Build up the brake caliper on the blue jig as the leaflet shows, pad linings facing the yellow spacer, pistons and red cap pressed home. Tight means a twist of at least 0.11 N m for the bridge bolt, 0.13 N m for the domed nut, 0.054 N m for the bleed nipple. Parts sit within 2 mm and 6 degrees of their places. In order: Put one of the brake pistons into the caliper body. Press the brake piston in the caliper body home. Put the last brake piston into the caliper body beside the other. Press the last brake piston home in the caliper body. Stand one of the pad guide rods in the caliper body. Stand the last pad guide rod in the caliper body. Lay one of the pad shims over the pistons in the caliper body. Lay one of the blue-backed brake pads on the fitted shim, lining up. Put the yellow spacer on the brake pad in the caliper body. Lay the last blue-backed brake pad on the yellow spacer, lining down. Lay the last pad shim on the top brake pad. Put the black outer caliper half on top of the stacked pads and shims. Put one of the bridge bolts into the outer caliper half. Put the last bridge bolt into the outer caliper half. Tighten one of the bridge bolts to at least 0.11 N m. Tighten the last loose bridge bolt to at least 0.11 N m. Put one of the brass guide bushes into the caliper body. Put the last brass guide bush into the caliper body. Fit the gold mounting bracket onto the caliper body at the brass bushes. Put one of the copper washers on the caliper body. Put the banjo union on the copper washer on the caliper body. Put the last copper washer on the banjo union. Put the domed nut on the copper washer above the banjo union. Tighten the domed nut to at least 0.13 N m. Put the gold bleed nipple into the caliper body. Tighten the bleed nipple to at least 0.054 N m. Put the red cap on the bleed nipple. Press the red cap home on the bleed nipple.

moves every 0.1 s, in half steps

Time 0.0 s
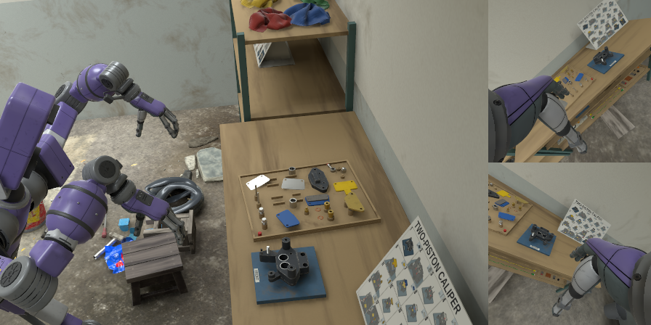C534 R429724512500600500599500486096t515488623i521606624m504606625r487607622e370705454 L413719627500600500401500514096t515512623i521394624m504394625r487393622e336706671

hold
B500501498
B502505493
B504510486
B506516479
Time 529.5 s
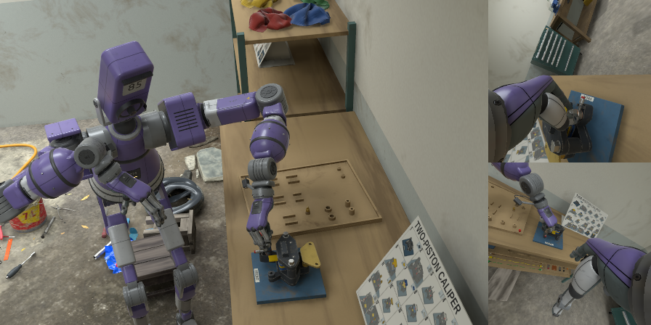C534 R413732541501600500595500468096t515488623i521606624m504606625r487607622e322716544 L496776553532591475554504584002t520465623i515439625m506456570r490460562e506712654

L500500504500558502500t497476490m500500497r500500497e507536505
L498502504500558502500m500500497r500500497
L504500502498542500500
Lm500500497r500499497
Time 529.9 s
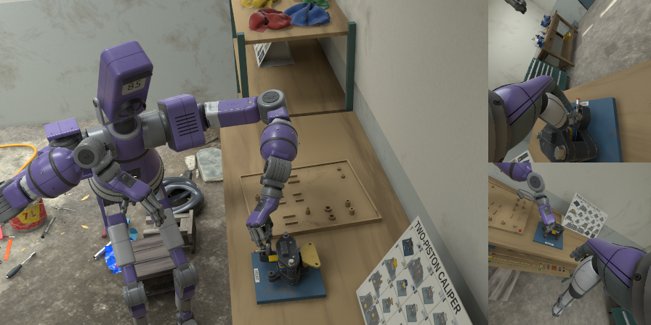C534 R413732541501600500595499468096t515488623i521606624m504606625r487607622e322716544 L494776554522592466578505562000t519464623i516443624m506456567r490460559e507718655

L505500495498504500500
hold
Lt496476490m500500497r500499499
Lt496481492i504521490m500500498
Lt498493498i501509497m500500499
Lt500501500i500499500m500500502r500501501
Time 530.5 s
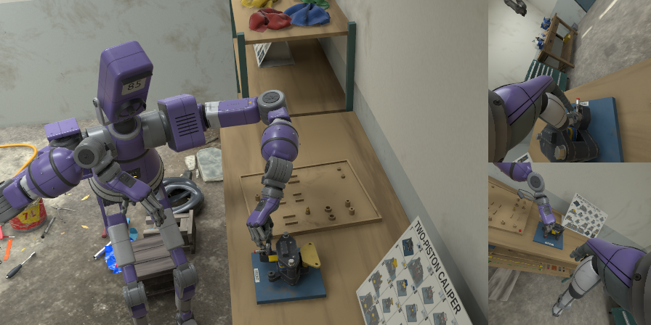C534 R413732541501600500595499468096t515488623i521606624m504606625r487607622e322716544 L495776554521592466579505562000t519464623i516443624m506456564r490458556e507718655

L503500494500482498500t500501500e498484496
L501500494502460498500t499502500i500499500
L499498494500448500500t499502500i500499500
L498500496500446500500t498503500i499498500
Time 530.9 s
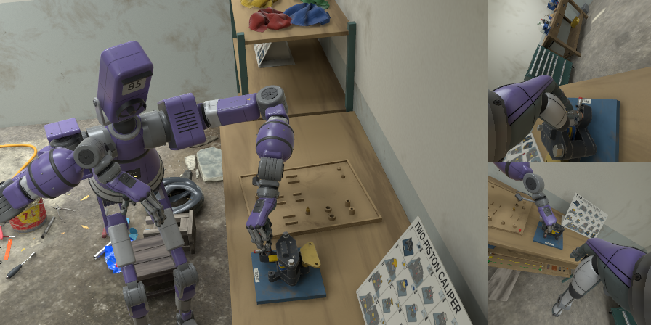C534 R413732541501600500595500468096t515488623i521606624m504606625r487607622e322716544 L495776553529592472563504578005t521467623i516439625m506456566r490459557e506713655

L498500496500446500500i499499499e497484490
L498500496500446500500
L500500496500446500500i500500499
L500500496498452498500
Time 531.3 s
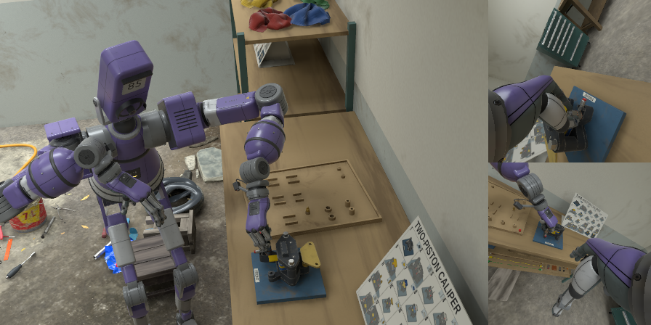C534 R413732541500600500595500468096t515488623i521606624m504606625r487607622e322716544 L495776553537592485530504595008t519469623i515437624m506456566r490459557e505710651

L500500496498462498500
L500498498498478500500i500501500
hold
L500500500
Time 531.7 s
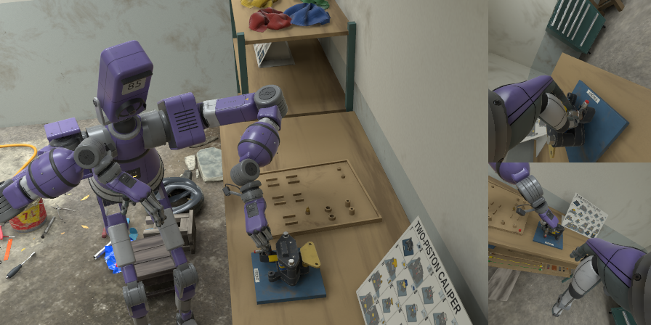C534 R413732541500600500595500468096t515488623i521606624m504606625r487607622e322716544 L495776553540591490513505599008t519469623i515438624m506456566r490459557e505710648

hold
L500494500
L500482500
L500462500
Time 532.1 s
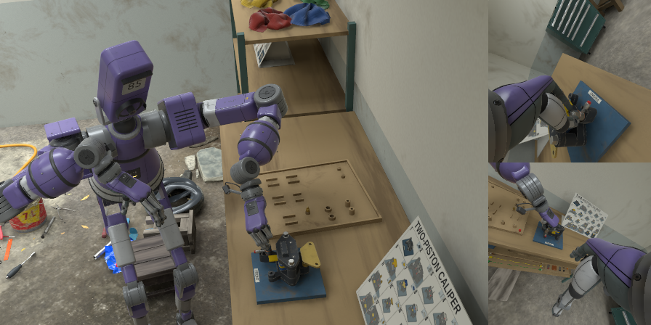C534 R413732541500600500595500468096t515488623i521606624m504606625r487607622e322716544 L495773552539591490513505599008t519469623i515438624m506456566r490459557e505709648

L500444500e497486512
L500438500t498501501i500498501m500501503r500501504
L500448500502500500500t497502501i500497501m500500505r500501506
L500464498t497502501
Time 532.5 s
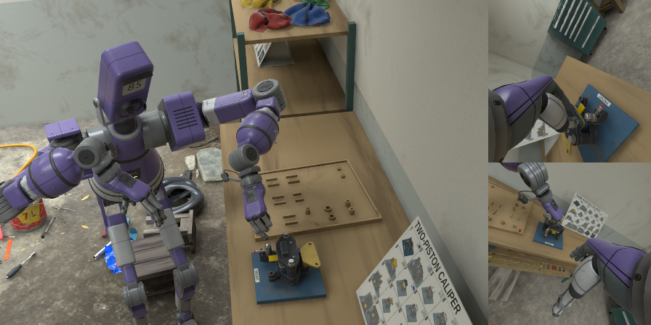C534 R413732541501600500595500468096t515488623i521606624m504606625r487607622e322716544 L495762553540591491513504599010t517471624i516436625m507457569r490460562e504706651

L500484500m500499504r500500505
Lt499501500m500500502
Li499499500m500500502
Lm500500502r500500501
Lt499500500 B500500496
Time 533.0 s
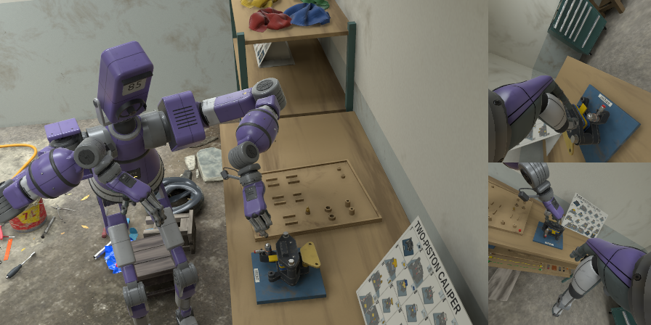C534 R413732541501600500595500468096t515488623i521606624m504606625r487607622e322716544 L495761553540591491513504599012t516472624i515434625m507456572r490460565e504705651

Lm500500502 B500500484
B500500466
B500500448
B500500437
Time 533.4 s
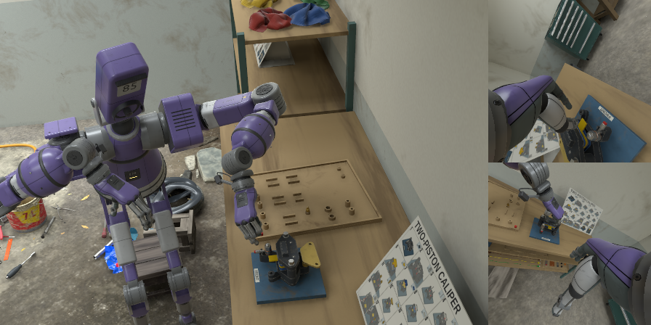C534 R403732539500600500592500460096t515488623i521606624m504606625r487607622e313716549 L486761543539591488521504598012t515472624i515434625m507456574r490460566e503705640

B500500436
B500500443
B500500457
B500500475
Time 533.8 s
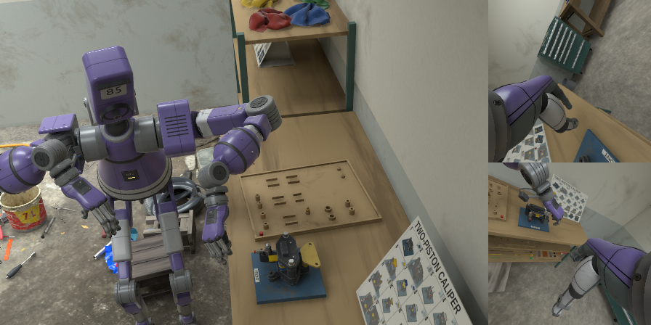C534 R383732536501600500584499446096t515488623i521606624m504606625r487607622e296716561 L465761526536591482537504593012t515472624i515434625m507456574r490460566e498705619

hold
hold
hold
hold
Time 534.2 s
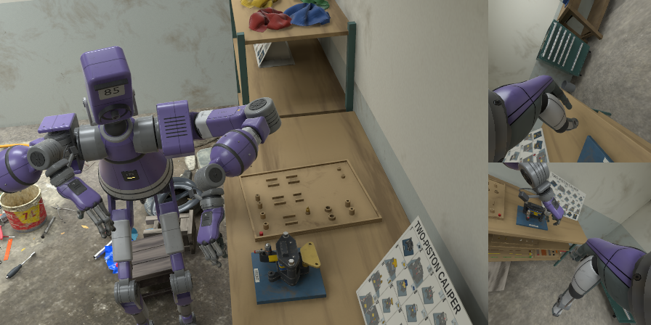C534 R382732536501600500583500444096t515488623i521606624m504606625r487607622e295716562 L464761525536591481538504592012t515472624i515434625m507456574r490460566e498705618

hold
L512504517500494500500i500501500
L526508535500488498500
L543514557500480498500
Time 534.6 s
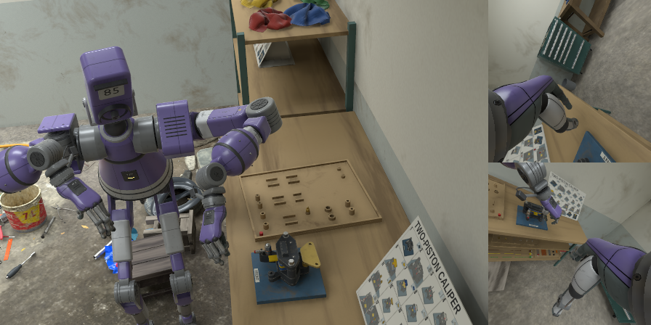C534 R381732536501600500583500444096t515488623i521606624m504606625r487607622e295716562 L466762529537591482534504594012t515472624i515434625m507456574r490460566e499706621

L553518572500474498500
L560522584500470498500
L562522585500470496500
L564522585500470496500
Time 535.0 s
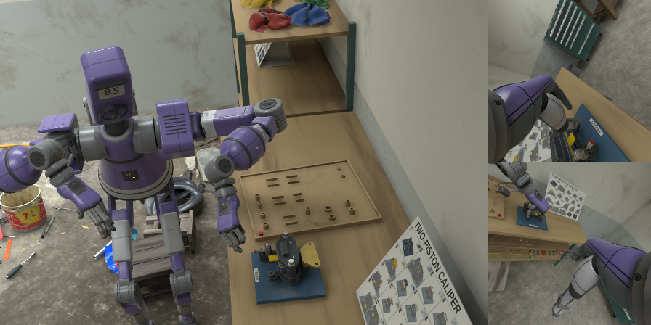C534 R381732536501600500583500444096t515488623i521606624m504606625r487607622e295716562 L478766545541590489516505599012t515472624i515435625m507456574r490460566e505716636

L562522583502470496500
L562520583502470496500
L564520583502470496500
L564522583502470496500e485574582
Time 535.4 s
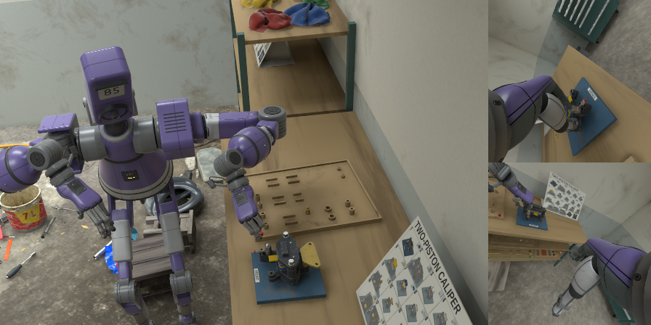C534 R381732536501600500583500444096t515488623i521606624m504606625r487607622e295716562 L491770563545590498495505600012t515472624i515435625m507456574r490460566e505732654

L562522583502470496500e477570579
L564522585502470496500
L564520583502470498500
L562520583504470498500
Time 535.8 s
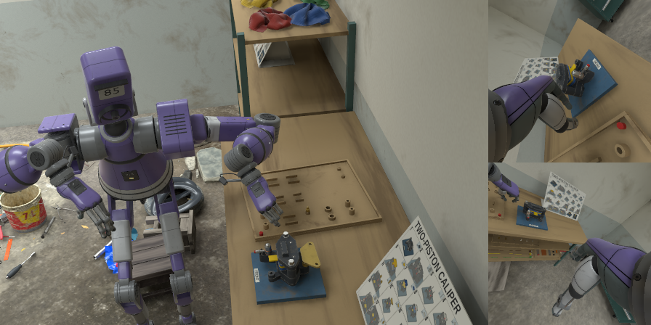C534 R381732536501600500583500444096t515488623i521606624m504606625r487607622e295716562 L504774580546589508474505596012t515472624i515435625m507456574r490460566e499747670

L562522583504470496500
L564520581502470496500
L566522583502470496500e455526560
L564522583502470498500
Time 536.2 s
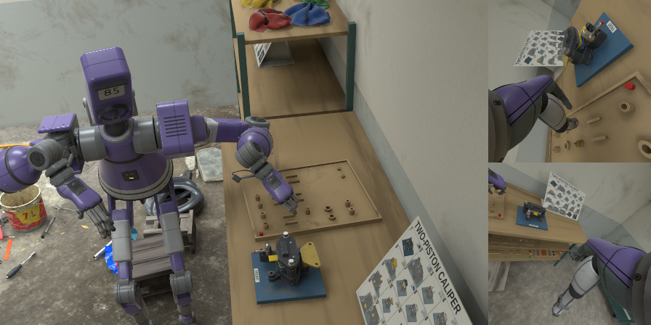C534 R381732536501600500583500444096t515488623i521606624m504606625r487607622e295716562 L517779598545588518454505589012t515472624i515435625m507456574r490460566e489755684

L557520576502472498500
L545514561502478498500
L531510541502486498500
L519506522502492498500
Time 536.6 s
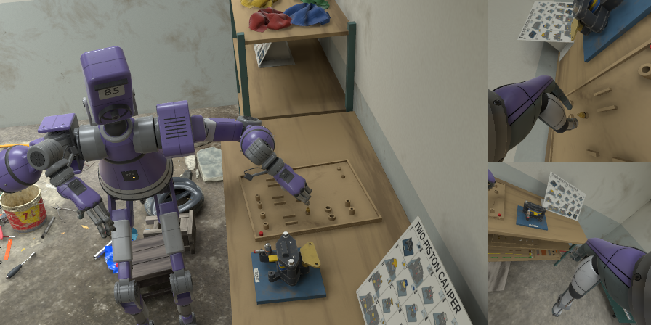C534 R381732536501600500583500444096t515488623i521606624m504606625r487607622e295716562 L527782612542587526441504580012t515472624i515435625m507456574r490460566e482758691

L509502511
hold
L500500502500498500500
hold
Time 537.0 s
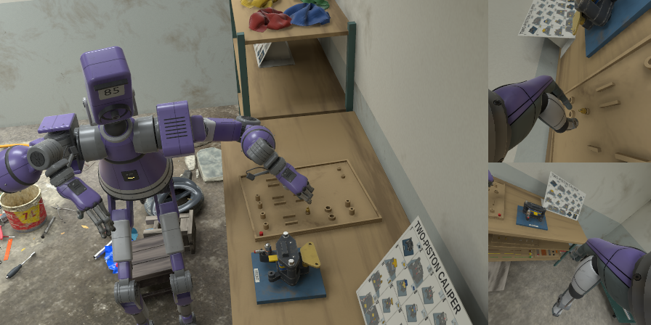C534 R381732536501600500583500444096t515488623i521606624m504606625r487607622e295716562 L528782613542587527439504579012t515472624i515435625m507456574r490460566e482759691

hold
hold
L505510489
L510520483502502498500
L509528487
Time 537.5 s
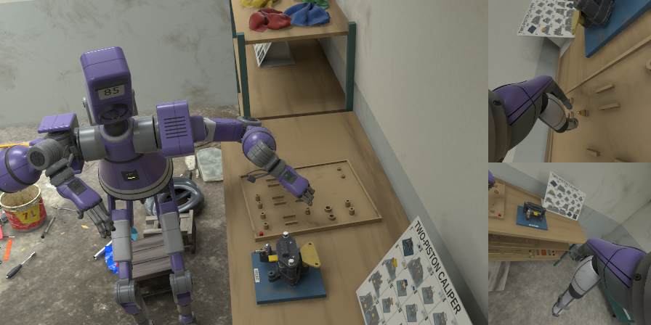C534 R381732536501600500583500444096t515488623i521606624m504606625r487607622e295716562 L529784611542586528439504579012t515472624i515435625m507456574r490460566e483759690

L504532496
L500532500
L500530500
L500520500
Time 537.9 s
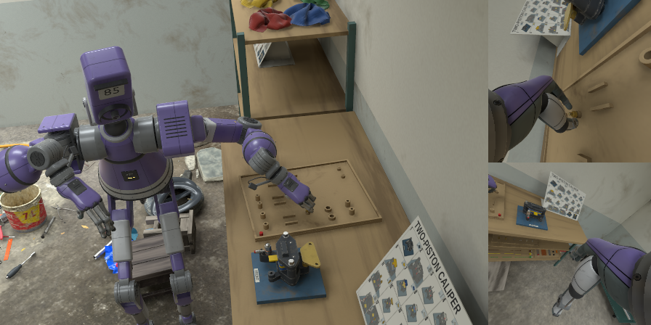C534 R381732536501600500583500444096t515488623i521606624m504606625r487607622e295716562 L529791611543586528440504580012t515472624i515435625m507456574r490460566e482760690

hold
hold
hold
Lt500495500i500505500
hold
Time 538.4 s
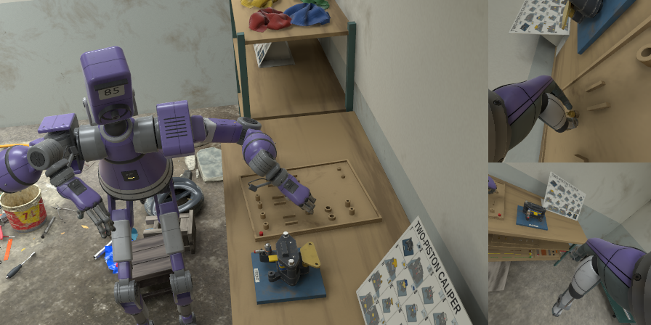C534 R381732536501600500583500444096t515488623i521606624m504606625r487607622e295716562 L530791611543586528440504580009t515470624i515437625m507456574r490460566e482760690

Li501505500
Lt500496500i501505500
Lt500496500i501505500
Lt500496500i500505500
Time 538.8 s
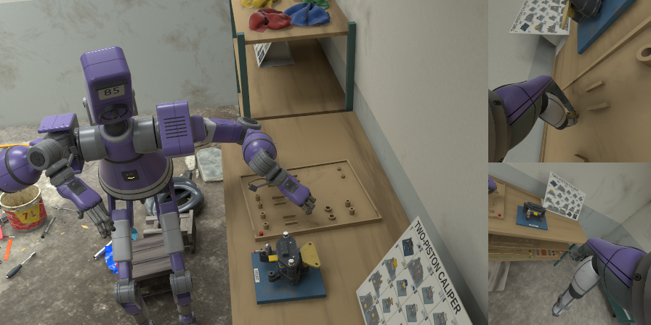C534 R381732536501600500583500444096t515488623i521606624m504606625r487607622e295716562 L529791611543586528440504580002t515466625i516441626m507456574r490460566e482760690

Lt500499499i500502499
Lt501494498i501506498m500500499r500500499
Lt501490497i502510496m500500497r500500497
Lt501489496i502511496
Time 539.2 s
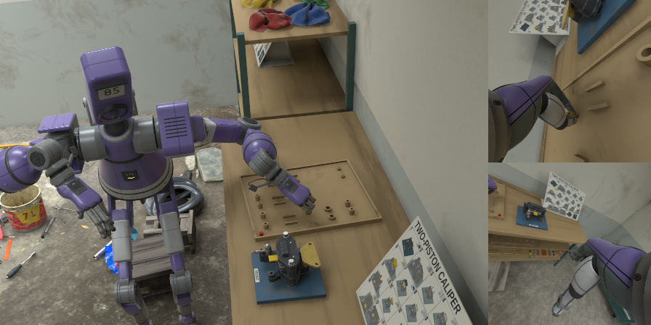C534 R381732536501600500583500444096t515488623i521606624m504606625r487607622e295716562 L530791611543586528440504580001t515465624i516443625m507456572r490460564e482760690

L500496500t501489497i502511496m500500497r500500497
L500486500m500500497r500500497
L500480500m500500497
L500478500m500500497r500500497
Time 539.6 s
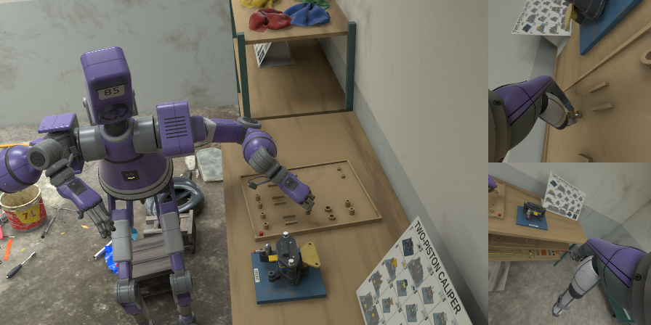C534 R381732536501600500583500444096t515488623i521606624m504606625r487607622e295716562 L530789611543586528440504580000t515465624i517443625m507456569r490460561e482760690

L498482500
L500488500m500500497r500499497
L500494500
hold
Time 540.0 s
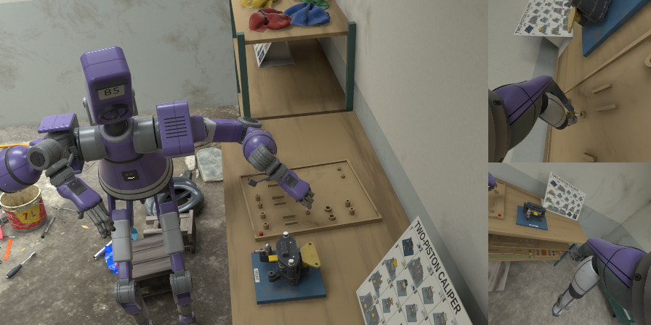C534 R381732536501600500583500444096t515488623i521606624m504606625r487607622e295716562 L529786611543586528440504580000t515465624i517443625m507456566r490459558e483759690

Lm500500497r500499499
hold
hold
Lm500499499r500499499
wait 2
L500478500
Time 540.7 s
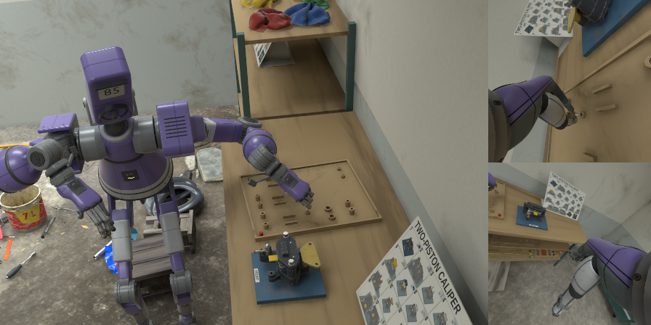C534 R381732536501600500583500444096t515488623i521606624m504606625r487607622e295716562 L529786611543586528440504580001t515465624i517443625m507455563r490457556e483759690

L500452496e515484492
L494426483500498500500e533476474
L488412467500494500500e551466452
L477418440500490500500e568452424
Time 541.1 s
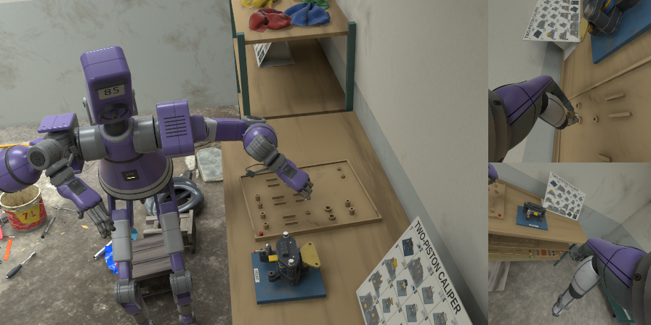C534 R381732536501600500583500444096t515488623i521606624m504606625r487607622e295716562 L528773608542586528438505579001t515465624i517443625m507455563r490457556e489755684

L469438421500488500500t502489496r500499500e572436405
L463462406500486500500e568420393
L460478400500486500500
L460484394500484500500
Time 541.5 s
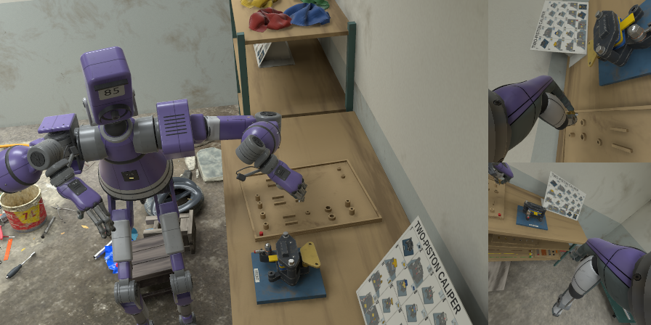C534 R381732536500600500583500444096t515488623i521606624m504606625r487607622e295716562 L521764590539586532431504572001t515465624i517443625m507455563r490457556e503739663

L460486394500484500500
L458486396500484500500
L458486398498486500500
L460486396498486500500
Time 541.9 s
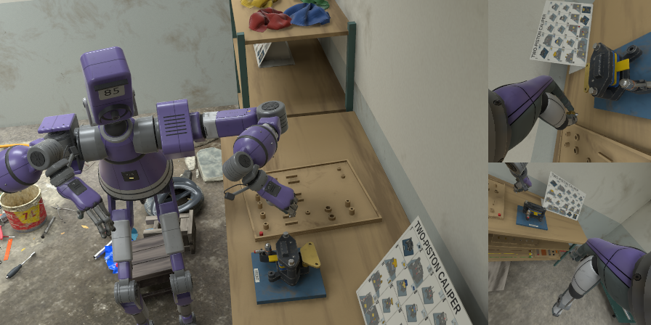C534 R381732536500600500583500444096t515488623i521606624m504606625r487607622e295716562 L512761568535586537423504564001t515465624i517443625m507455563r490457556e505717636

L460488396498486502500e461436376
L458486394500486502500e451454377
L458490396500486500500e444470384
L458504398498486500500
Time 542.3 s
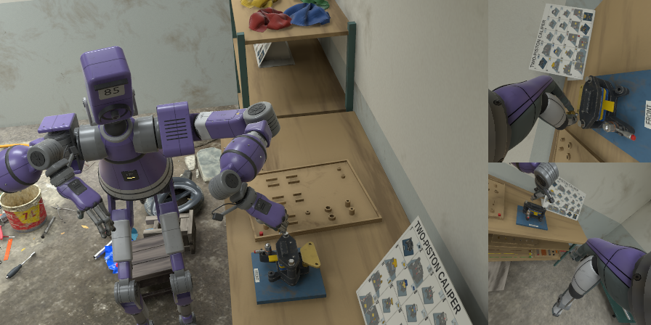C534 R381732536500600500583500444096t515488623i521606624m504606625r487607622e295716562 L504759547530586541417503555001t515465624i517443625m507455563r490457556e495706611

L463526408498486500500
L472554429498490500500
L482576452498494498500
L493570479
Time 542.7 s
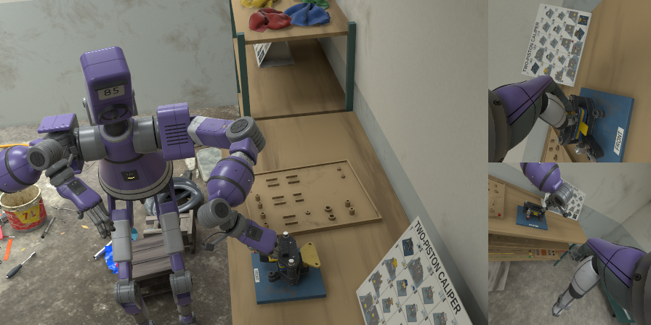C534 R381732536500600500583500444096t515488623i521606624m504606625r487607622e295716562 L497768531527586543412504548001t515465624i517443625m507455563r490457556e484709593

L499552494
L500528500
L500514500
L500506500
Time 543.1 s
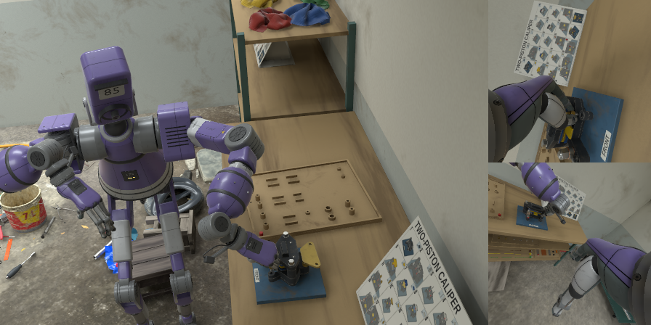C534 R381732536501600500583500444096t515488623i521606624m504606625r487607622e295716562 L497776531527586542412504548001t515465624i517443625m507455563r490457556e483712591

hold
hold
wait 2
L498502500
L498506500502500498500
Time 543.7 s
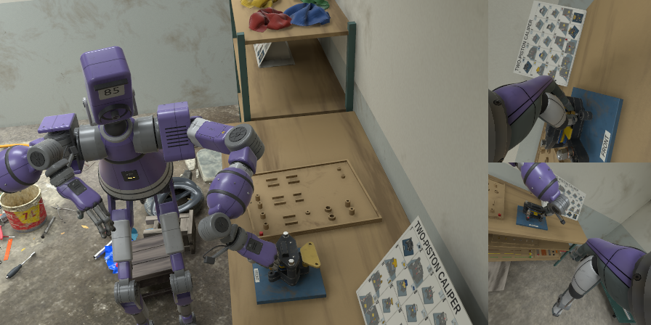C534 R381732536501600500583500444096t515488623i521606624m504606625r487607622e295716562 L497776531527586542412504548001t515465624i517443625m507455563r490457556e484712591

L498508500
L498506500
L500504500
L500506500
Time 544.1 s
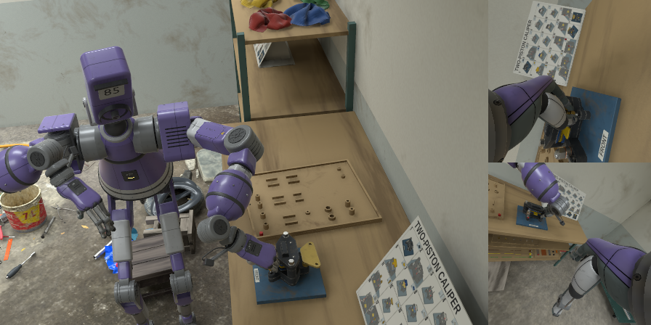C534 R381732536501600500583500444096t515488623i521606624m504606625r487607622e295716562 L497778531528586543413505548001t515465624i517443625m507455563r490457556e483713591

L500508500
L500508500
hold
Lt503489497
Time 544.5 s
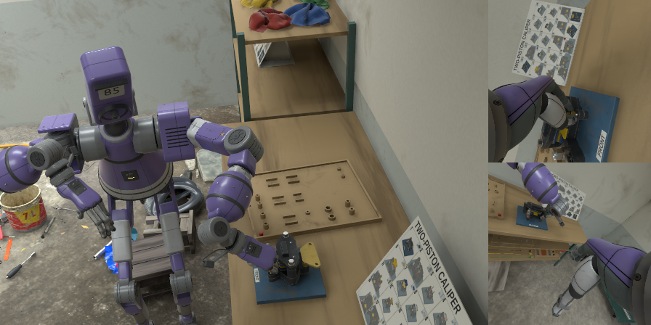C534 R381732536501600500583500444096t515488623i521606624m504606625r487607622e295716562 L497779531528586543412505548001t515465624i517443625m507455563r490457556e483714590

hold
hold
L500504500
L500508500
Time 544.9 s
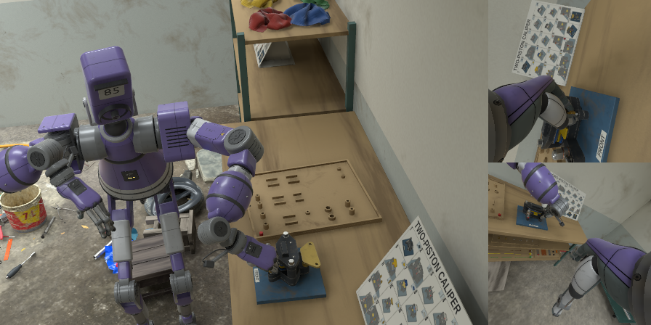C534 R381732536501600500583500444096t515488623i521606624m504606625r487607622e295716562 L497779531528586543412505548001t517465624i517443625m507455563r490457556e483714590

hold
hold
hold
L498502502500544500500t501486496i502514495
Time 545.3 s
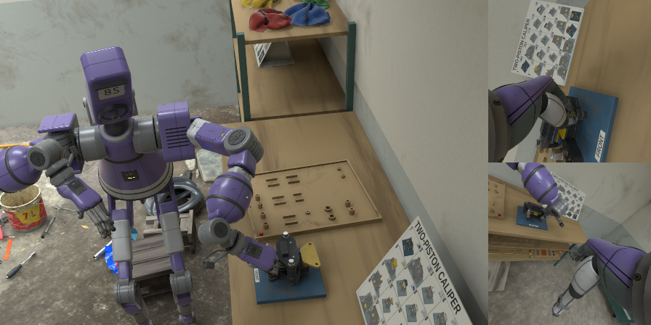C534 R381732536501600500583500444096t515488623i521606624m504606625r487607622e295716562 L497780531529586542413505550001t517465624i517443625m507455563r490457556e483714590

L495502507500588500500t501486495i502515494e564490579
L493502511500612500500t501484495
L495502511498614500500
L497502512498612502500
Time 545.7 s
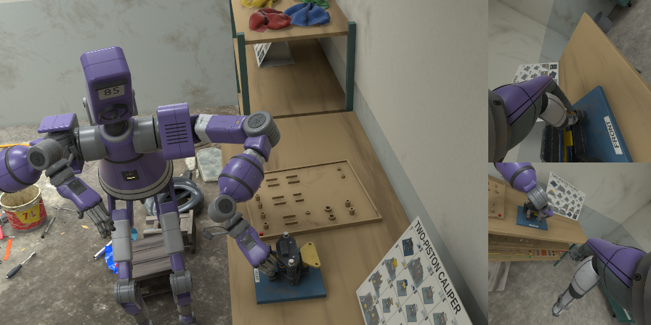C534 R381732536501600500583499444096t515488623i521606624m504606625r487607622e295716562 L496780531551586509473505596001t516465624i516443625m507455563r490457556e497713610

L499502512500606502500
L501500508498568500500
L500500502498530500500
hold
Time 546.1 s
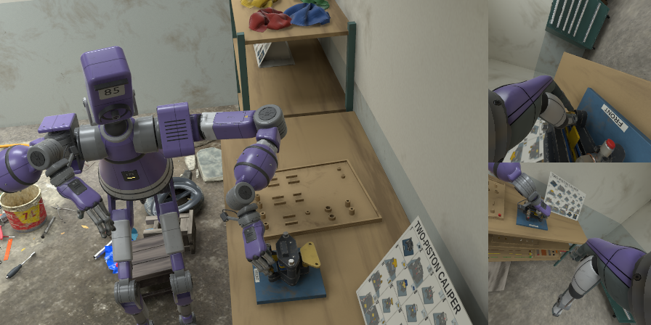C534 R381732536501600500583500444096t515488623i521606624m504606625r487607622e295716562 L496780532550586488514505599000t516464624i516443625m507455563r490457556e503717627

hold
L502500498500500502500t501489496i502512496
L502498498502494502500t500496499i500504499
L501500494504454502500t500501500i500499500e484486448
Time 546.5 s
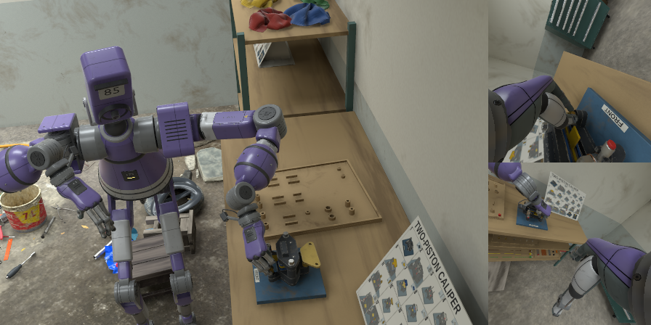C534 R381732536501600500583500444096t515488623i521606624m504606625r487607622e295716562 L496780532549587491510505599001t516465624i516442626m507455563r490457556e503717627

L503500490502410502500t500501500i500499500
L503500488500384500500t500502500i500498500
L505498487500382498500t501502500i500498500
L505500491502388498500t501502500i500497500e426504382
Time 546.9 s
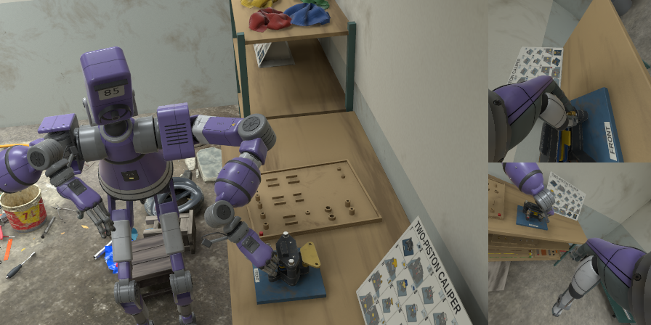C534 R381732536500600500583500444096t515488623i521606624m504606625r487607622e295716562 L497780531540587529436504577006t516469625i516440626m507455563r490457556e493712604

L503500494502402498500
L502502498500440498500
L500500500500476498500t499501500i499499500m500502503r500502504
Lm500503505r500503506
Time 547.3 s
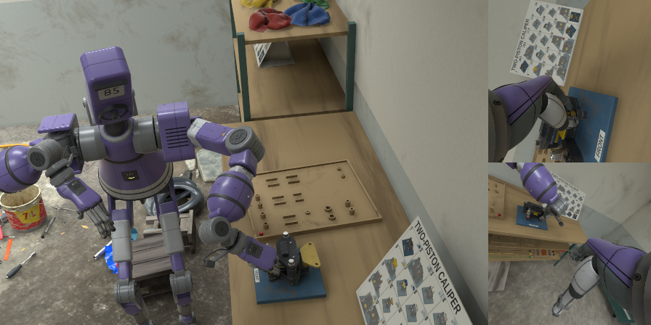C534 R381732536500600500583500444096t515488623i521606624m504606625r487607622e295716562 L497780531528587542413504549008t516470625i516438626m507456564r490458558e484714591

L500498500i499499500m500500506r500503507
Lt499496500i500503500m499499509r500501507
L500500498500502500500t499494500i500505500
L500500500500504500500t499494500i500506500
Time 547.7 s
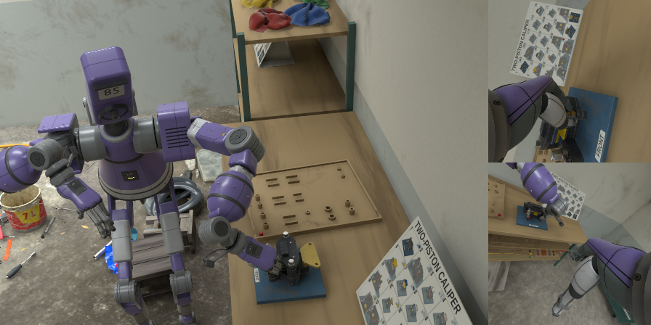C534 R381732536501600500583500444096t515488623i521606624m504606625r487607622e295716562 L497780531528586542413504550003t515466625i516440626m506456574r490460566e484714591

L500500500t500495499i501505499m500500501
L500500500500506498500t501490497i502509497m500500498r500500498
L498500502500542500500t501485495i502513495m500500497r500500497
L496500504500586500500t501487495i501511495m500500497
